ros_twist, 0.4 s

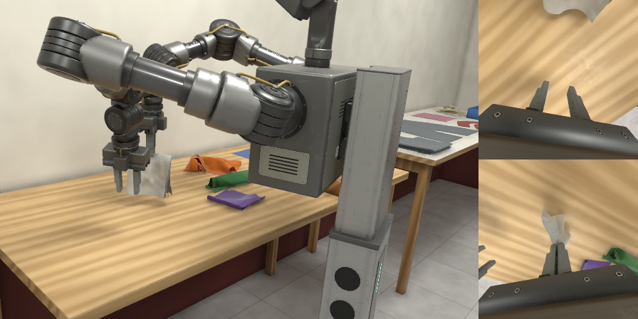R 537 21 968, 0 0 -100, 33 -94 0, 2. L 469 202 922, 10 -18 -98, -94 -34 -4, 37. Base. Camera -280 1061 1346, 42 -86 -28, -89 -46 7

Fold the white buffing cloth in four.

right_twist: {linear: {x: 0.005, y: -0.011, z: 0.010}, angular: {x: 0.00, y: 0.00, z: 0.52}}
right_gripper: {position: 0.004}
left_twist: {linear: {x: 0.000, y: 0.000, z: 0.000}, angular: {x: 0.00, y: 0.00, z: 0.00}}
left_gripper: {position: 0.037}
cmd_vel: {linear: {x: 0.000, y: 0.000}, angular: {z: 0.000}}
